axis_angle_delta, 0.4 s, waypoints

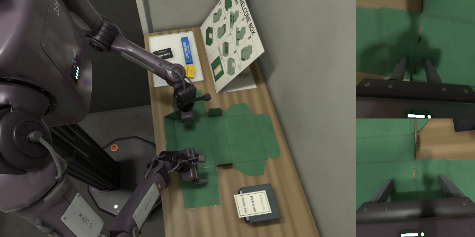R 418 -156 818, 57 0 -82, 0 -100 0, 100. L 390 69 822, 3 0 -100, 1 -100 0, 40. Base. Camera 322 -374 1775, 3 42 -91, 99 -14 -3

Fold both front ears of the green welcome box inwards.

right position: -0.9 -0.1 -1.3; rotation: -0.07 -0.99 -0.08 1.3; gripper: 10.0
left position: 3.0 -0.1 0.8; rotation: -0.68 0.37 -0.63 0.1
base: 0.0 0.0 0.0
